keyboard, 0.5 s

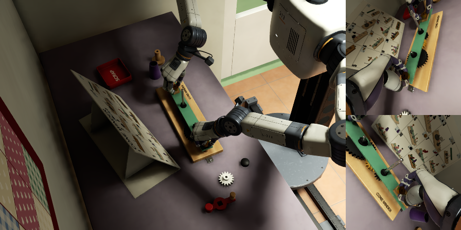R -63 1172 1028, -6 99 14, -74 5 -67, 18, tips 15 31 124, 23 65 125, 7 63 125, -10 41 57, -22 41 52. L 43 1181 772, 0 100 0, 92 0 -39, 18, tips 15 -30 124, 24 -63 126, 7 -63 125, -10 -41 57, -22 -41 52. Base. Camera 1252, -5 80 60, 100 6 0

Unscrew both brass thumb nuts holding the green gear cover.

R> w1 q37 x15 ring 0 3 -2 little 0 1 -1 L> a1 q38 x15
